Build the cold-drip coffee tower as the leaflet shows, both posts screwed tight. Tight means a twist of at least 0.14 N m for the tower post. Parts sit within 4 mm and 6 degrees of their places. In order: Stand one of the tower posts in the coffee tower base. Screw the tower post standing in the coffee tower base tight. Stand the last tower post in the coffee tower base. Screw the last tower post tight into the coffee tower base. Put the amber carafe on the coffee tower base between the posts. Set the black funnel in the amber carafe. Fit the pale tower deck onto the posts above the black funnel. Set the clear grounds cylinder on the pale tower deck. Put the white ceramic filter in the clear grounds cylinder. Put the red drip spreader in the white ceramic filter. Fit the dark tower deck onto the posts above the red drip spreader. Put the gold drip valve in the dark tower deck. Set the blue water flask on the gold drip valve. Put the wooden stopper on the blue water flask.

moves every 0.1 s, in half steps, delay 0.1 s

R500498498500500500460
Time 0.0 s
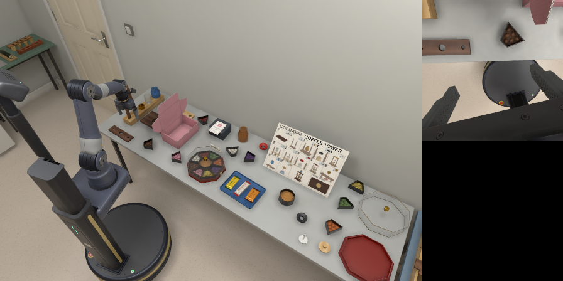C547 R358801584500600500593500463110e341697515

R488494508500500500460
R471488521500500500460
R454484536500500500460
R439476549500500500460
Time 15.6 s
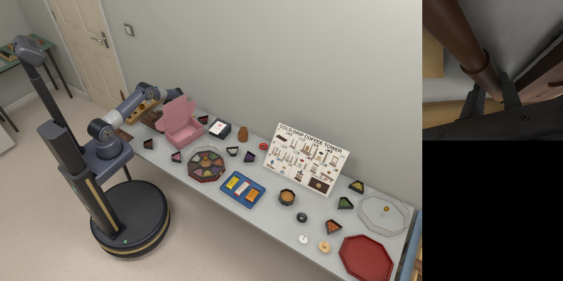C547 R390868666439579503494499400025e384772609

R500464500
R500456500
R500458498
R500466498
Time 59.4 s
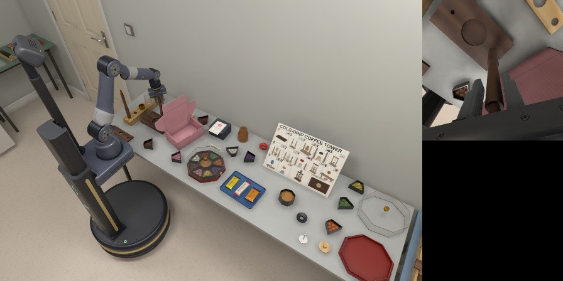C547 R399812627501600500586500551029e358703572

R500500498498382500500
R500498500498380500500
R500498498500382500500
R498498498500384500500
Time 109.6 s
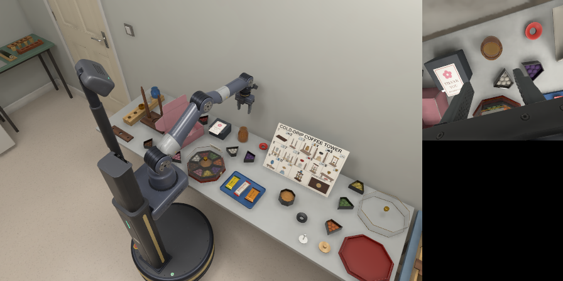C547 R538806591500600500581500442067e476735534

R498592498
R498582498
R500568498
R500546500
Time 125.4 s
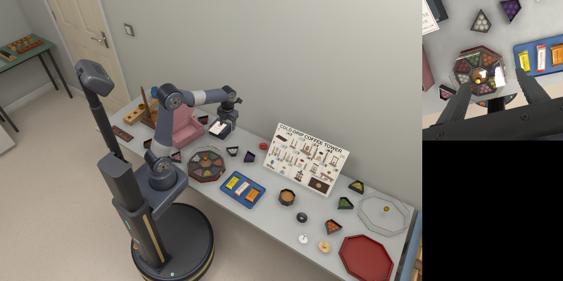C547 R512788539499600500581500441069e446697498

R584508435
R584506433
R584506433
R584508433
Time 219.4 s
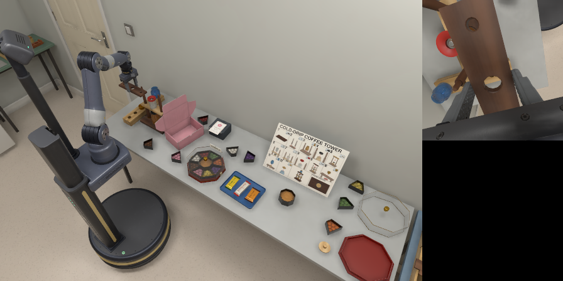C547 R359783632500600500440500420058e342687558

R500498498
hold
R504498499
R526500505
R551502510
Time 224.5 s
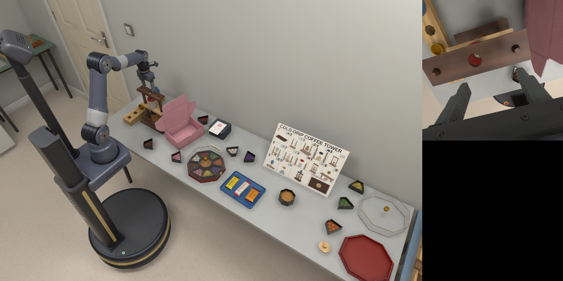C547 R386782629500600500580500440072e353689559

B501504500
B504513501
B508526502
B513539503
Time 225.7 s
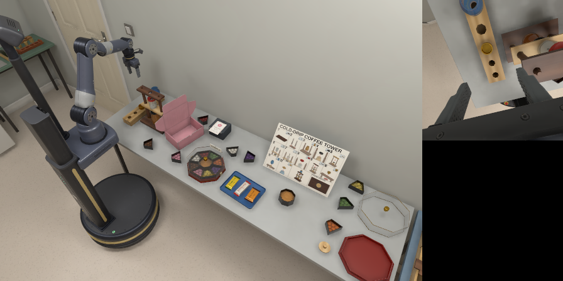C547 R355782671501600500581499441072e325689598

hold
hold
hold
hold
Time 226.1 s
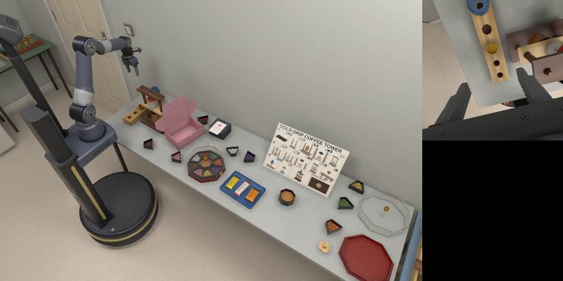C547 R353782673500600500581500442072e322689602

hold
hold
hold
R500522498500500500496
R500548498
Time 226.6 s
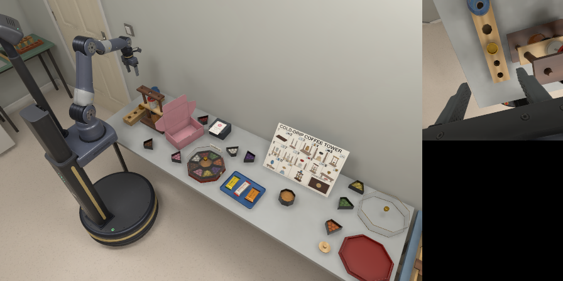C547 R353782673500600500581500442072e322689602

R500572498
R500584498
R500594498
R500596498
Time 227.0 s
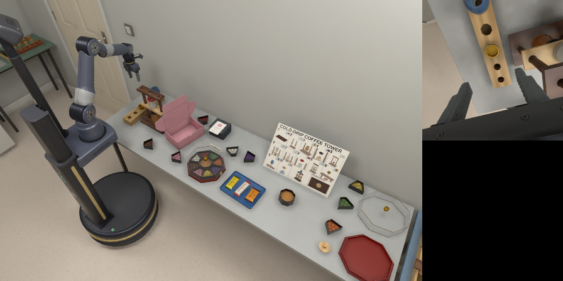C547 R353796674500600499581499442068e324693607

R498598498
R500594500
R500592500
R500590498
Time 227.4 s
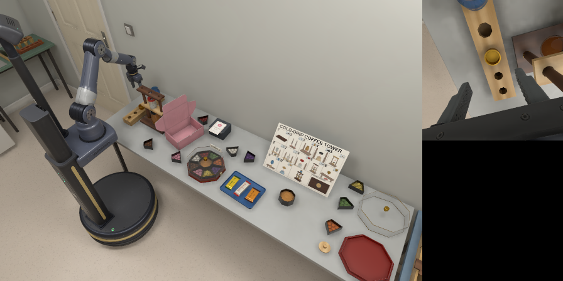C547 R352818674500600499581499442068e328701617

R498576498
R498562498
R500544498
R500528498
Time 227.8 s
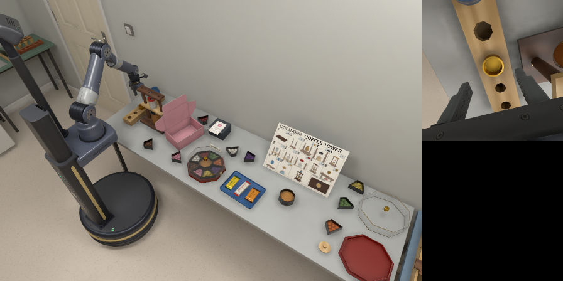C547 R352835674500600499581499442068e331711625

R500512498
hold
hold
hold
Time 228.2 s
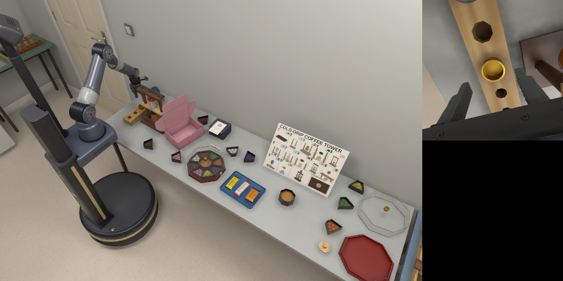C547 R352839674500600500581499442068e332713626

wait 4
R497526493
R494554491
R494568491
R497564495
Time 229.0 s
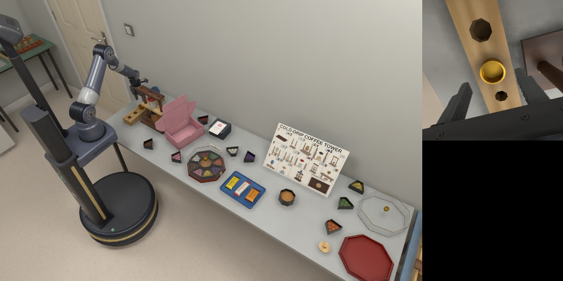C547 R352845673500600499581499442068e332716629

R499554496
R500534498
R500516498
hold
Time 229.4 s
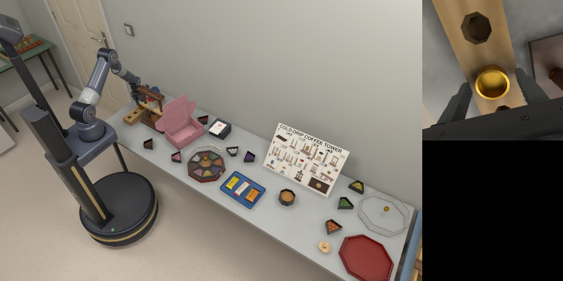C547 R351857672500600499581499442068e334725633

hold
R500498498500500500472
hold
hold
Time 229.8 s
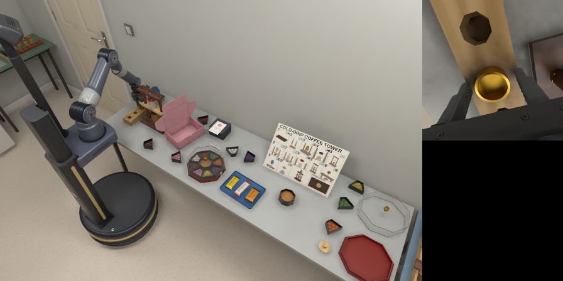C547 R351857672500600500581499442062e334725634

hold
hold
hold
R500494498
R500472498502500500493
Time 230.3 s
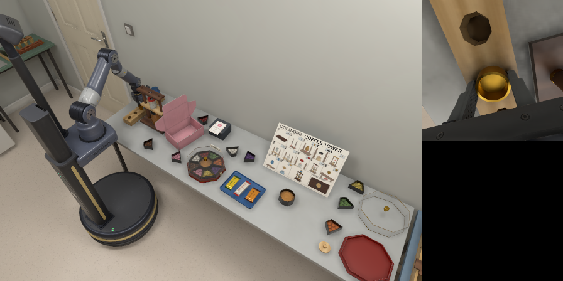C547 R351857672500600499581499442047e334725634

R500446498
R500418498500500500500
R498402498
R498396498
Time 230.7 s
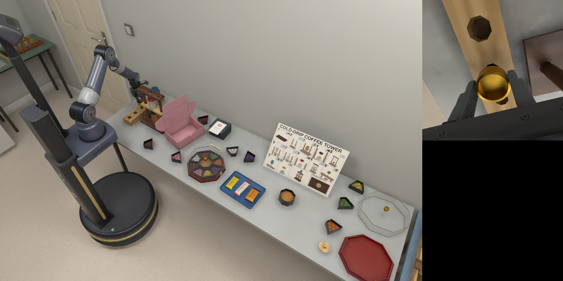C547 R351844672500600500581500442046e333717629

R500392498
R500394498
R500392498
R500396498
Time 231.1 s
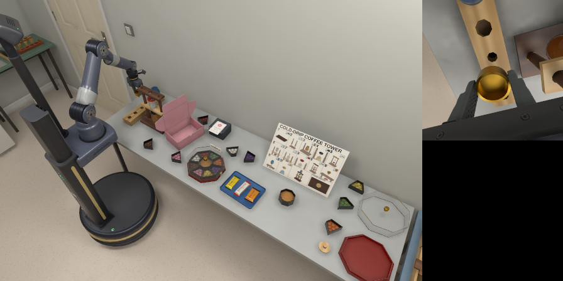C547 R351821672500600500581500442046e328704619

R500394498
R500392498
R503396496
R508400491
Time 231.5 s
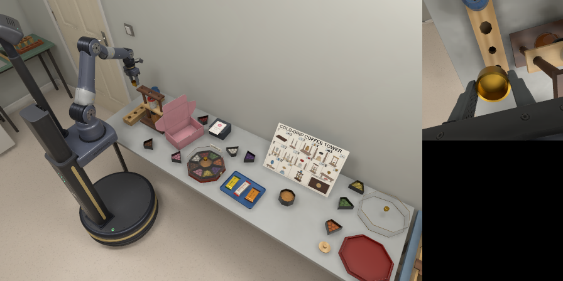C547 R351799672500600500581500442046e324694609

R514414482500502500500
R527430468
R542448453
R557464438
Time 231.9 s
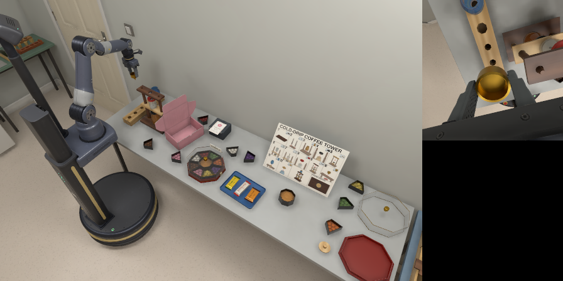C547 R356782668500600500581500441046e322688599

R565478429500502500500
R570486424
R570486422
R570486422498502500500
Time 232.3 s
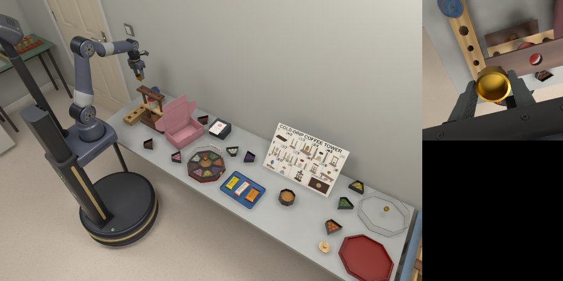C547 R370777653500600500580500440046e324685590

R565490427
R550504442
R532518461
R516524481
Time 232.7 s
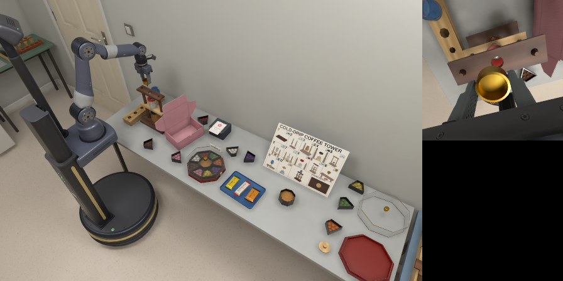C547 R382777639500600500580500440046e328683584

R505524493
R500514498
hold
hold
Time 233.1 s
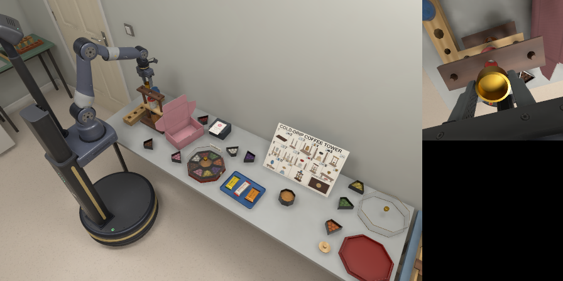C547 R384781638500600499580500440046e330684585

R500516502
R499532506
R499532504
R498524500
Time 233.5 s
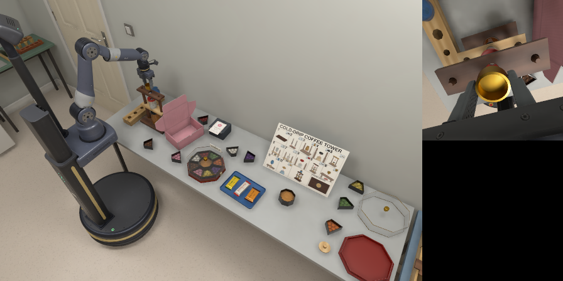C547 R384786638500600499580500440046e331685587

R498520498
R498520498
R500524500
R500526500
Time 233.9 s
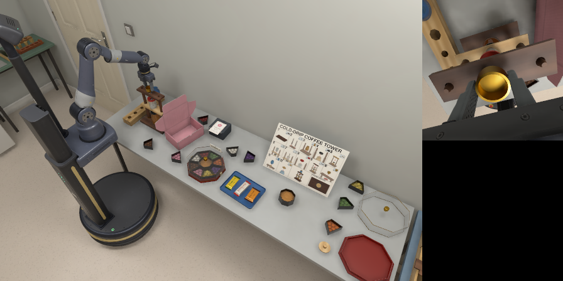C547 R384791638500600499580500440046e333686588

R500522498
R498516498
R498508498
hold
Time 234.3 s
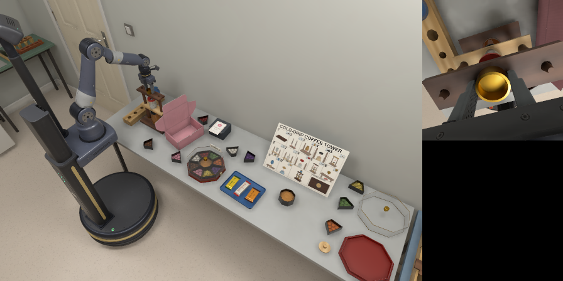C547 R384795639500600499580500440047e334688590

hold
R498506498500502500518
hold
hold
R500498500
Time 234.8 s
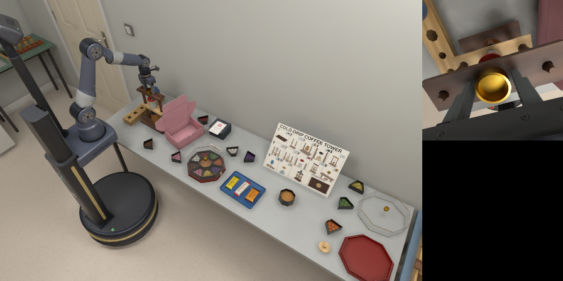C547 R384796638500600499579500439062e335688590

hold
hold
R500486498
R500462498
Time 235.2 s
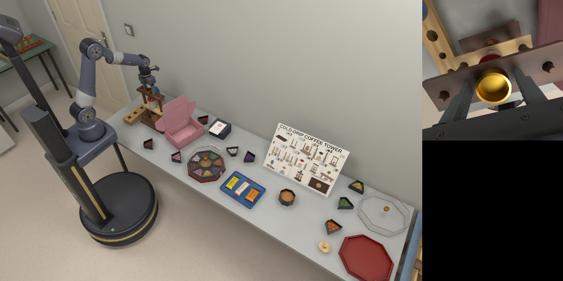C547 R384796639500600499579500439064e335688590

R500442502
R502436509
R506448522
R511474539500498500500
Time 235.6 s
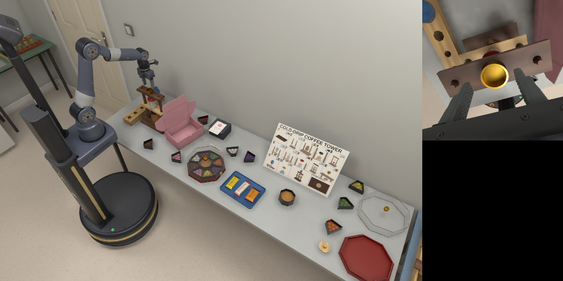C547 R384784640500600500579500439064e331686587

R518504556
R522534567
R522550576
R523556580
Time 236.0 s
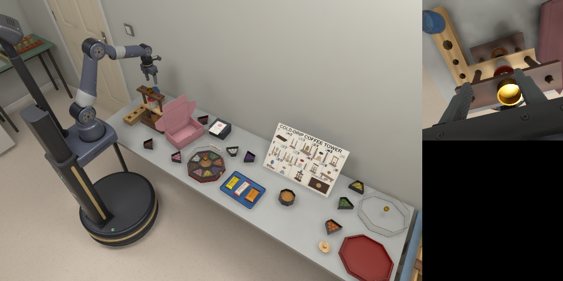C547 R388787653500600499580499440064e336690595

R519556581
R511556578
R499556577502498498500
R485556575
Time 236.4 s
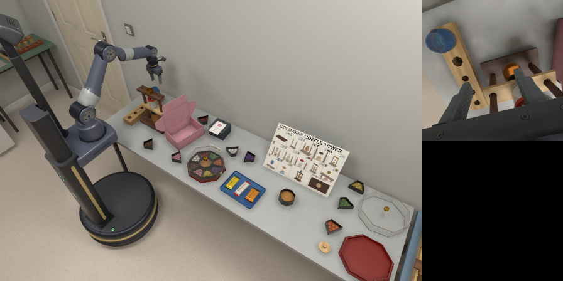C547 R391799671500600499580499440064e343703609

R471556574
R462556572
R456554569
R454554567502498500500
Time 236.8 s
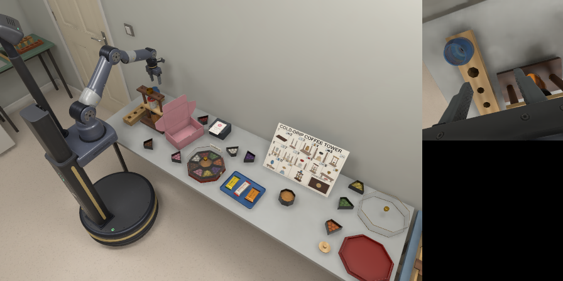C547 R385812687501600499580499440064e344715621

R457550563
R465542554
R472532541
R481522527
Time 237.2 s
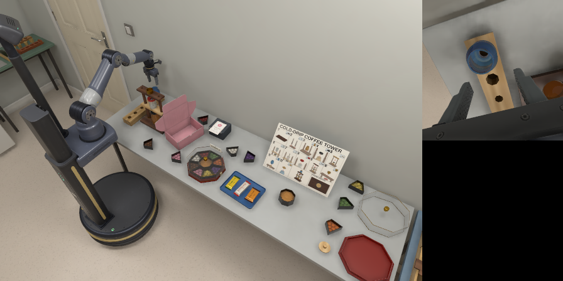C547 R376822700500600500581499441064e341726631

R489512514
R497504506
R500498500
hold
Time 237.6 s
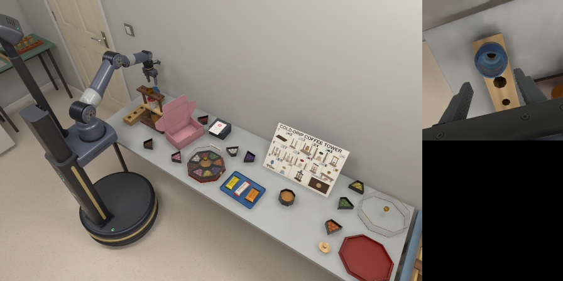C547 R374825703500600500581500441064e340731634

hold
R504524503500500500510
R505550507
R503566505
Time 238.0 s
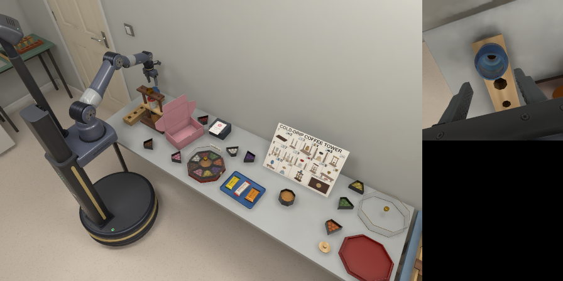C547 R374829704500600500581500441070e340732635

R502560502
R500550498
R500536498
R500516498
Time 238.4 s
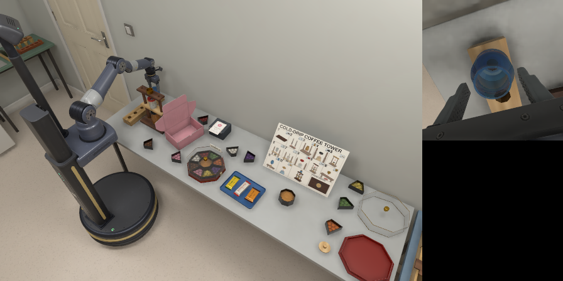C547 R375841705500600500581500441074e341741638

hold
R500498498
hold
R500498498500500500472
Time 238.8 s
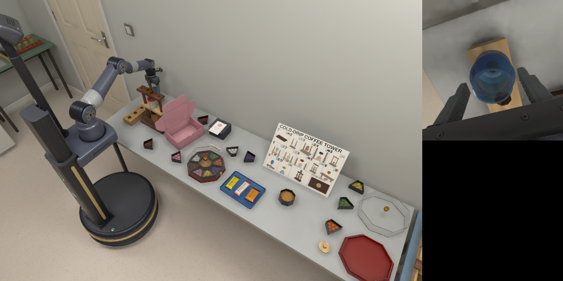C547 R375842705500600500581500441074e341743638

hold
hold
hold
hold
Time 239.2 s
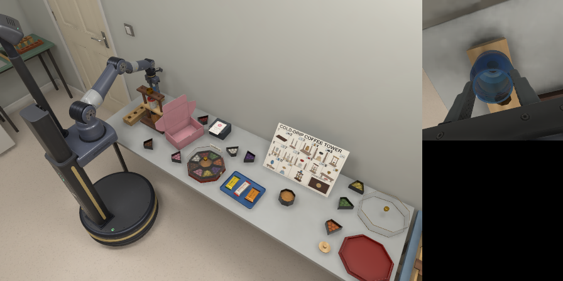C547 R375842705500600500581500441054e341743638

hold
R498496498500500500493
R498474498
R500446498
R500420498
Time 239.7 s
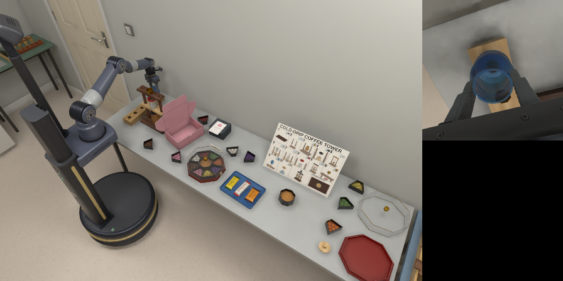C547 R375839705500600500581500441053e341741638

R500402498
R500394498
R501394496
R502398492
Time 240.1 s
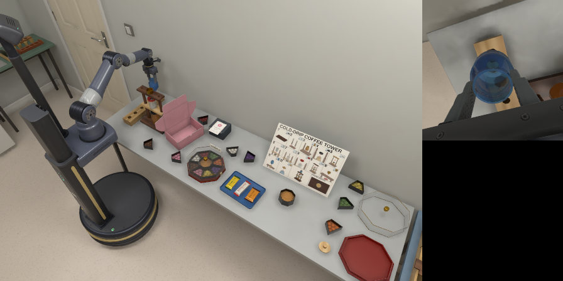C547 R375818705500600500581500441053e340731634

R503402486
R504406470
R505416454
R508426438
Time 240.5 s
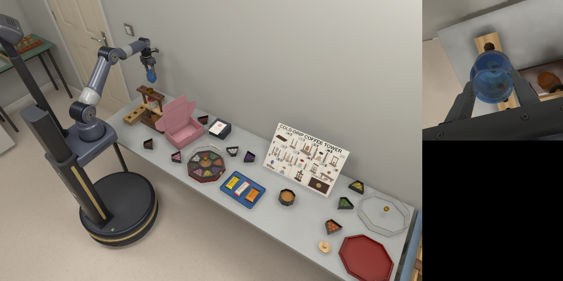C547 R375798700500600500581500441053e338719628

R508432426
R510438418500502500500
R511438414
R511438414
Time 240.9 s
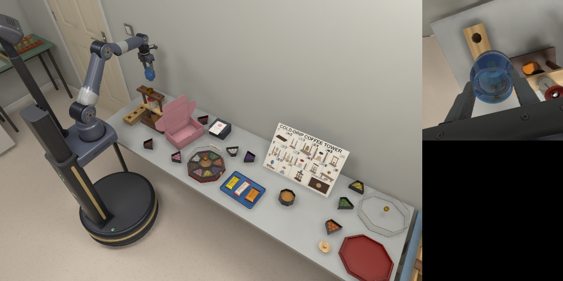C547 R377784685501600500580500440053e336704616

R511438414
R513438415
R511438412498502500500
R511438412
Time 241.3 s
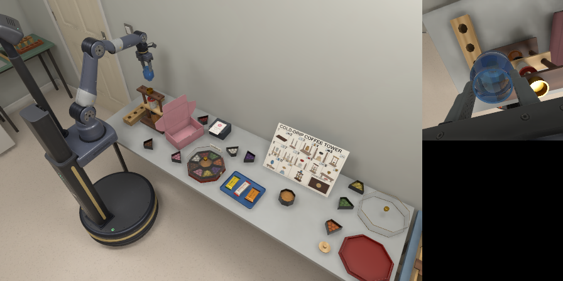C547 R380771667500600500580500440053e332692601

R511438412
R510440416
R509448420
R508470430500502500500
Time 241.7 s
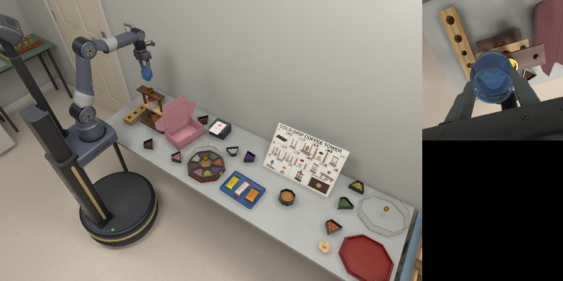C547 R382758649501600500580499440053e328684588

R506496446
R505520466
R501534482
R502536492
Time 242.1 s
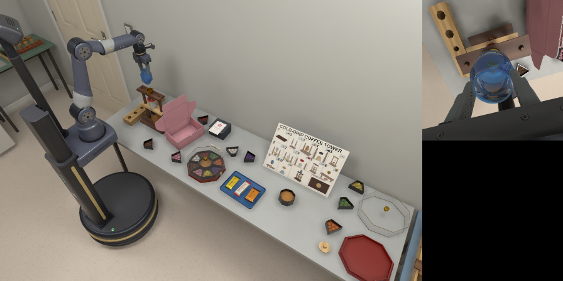C547 R384759639501600500579500439053e325682581

R501530496
R500516498
hold
hold
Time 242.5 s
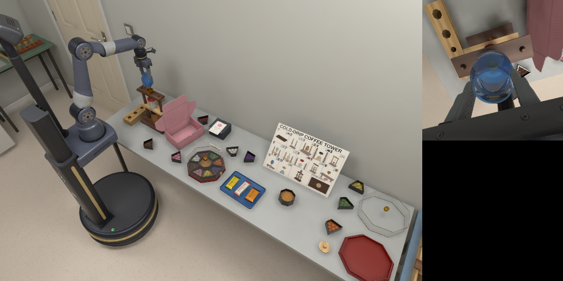C547 R384764638501600500579499439053e326682581

R498516500
R496534499
R498534500
R498524500
R498520500
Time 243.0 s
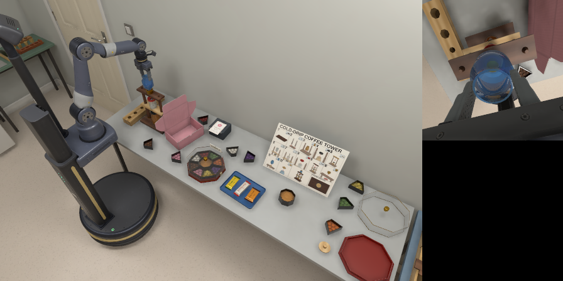C547 R384770638501600500579499439053e327682582

R500518498
R500518498500500502500
R498516498
hold
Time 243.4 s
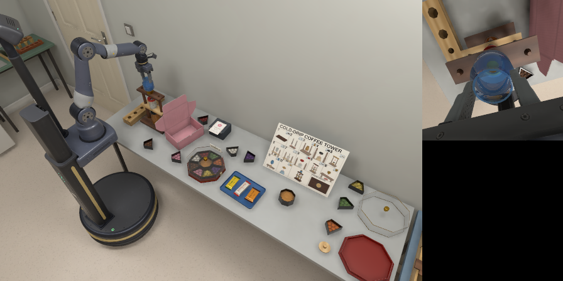C547 R384774638500600500579500439053e328683583

R498506498
hold
hold
R500506500500500500517
hold
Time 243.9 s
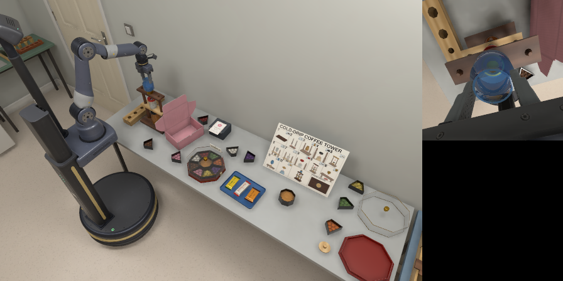C547 R384774638500600500579500439053e328683584

hold
hold
R498484498
R498460498
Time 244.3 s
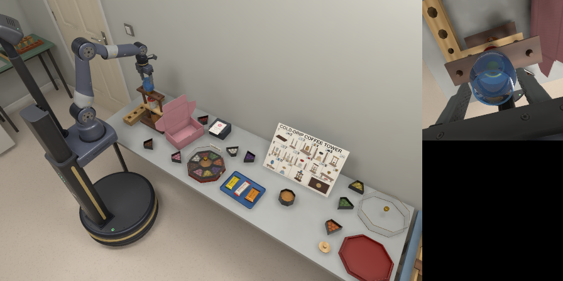C547 R384775639500600500579500439070e328683584

R502440492
R503432484
R508442471
R511464453
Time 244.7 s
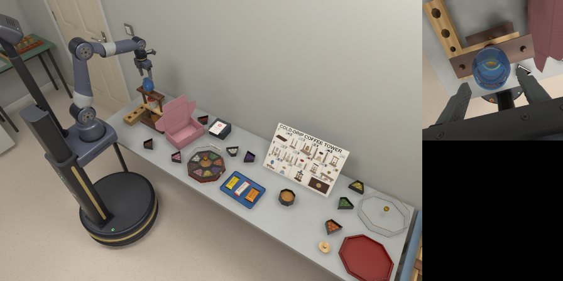C547 R384765637500600500579500439070e325682581

R517494434
R520518416498498500500
R524532409
R524538407
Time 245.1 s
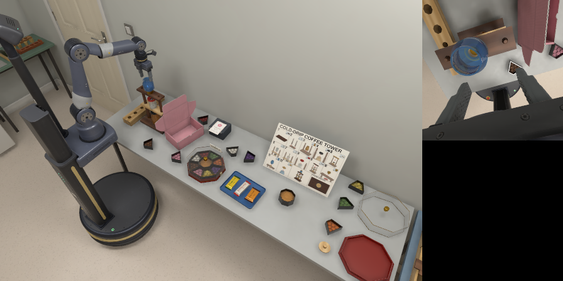C547 R387762624500600500580500439070e323680574

R525538405
R526538407500498500500
R534540411
R542540419
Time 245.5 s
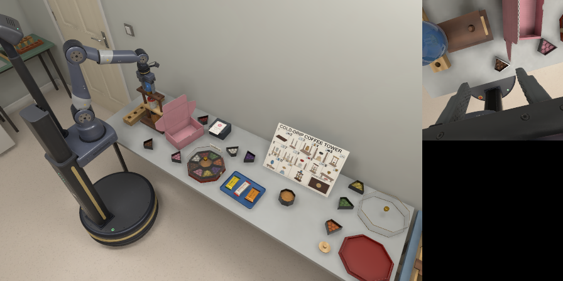C547 R393770604500600500580500440070e323679569

R553538427
R562538431
R569538438
R573538439498498500500
